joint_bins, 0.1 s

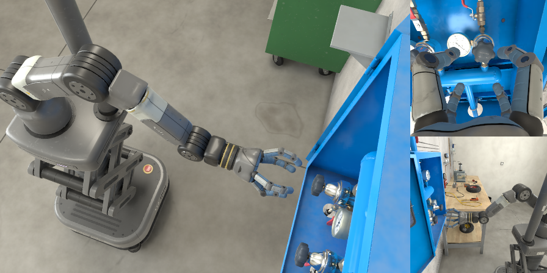R joints -90 50 87 2 -45 -39, 27 673 1095, 3 100 -3, -60 4 80, 74, tips 0 -43 123, 44 0 123, 0 44 123, -44 0 123. Torso joints 253. Camera 341 578 1851, -42 -14 -90, -34 94 1

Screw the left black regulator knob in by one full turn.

128 128 128 128 128 128 150 128 128 128 128 128 128 128 128 128 128 128 128 128
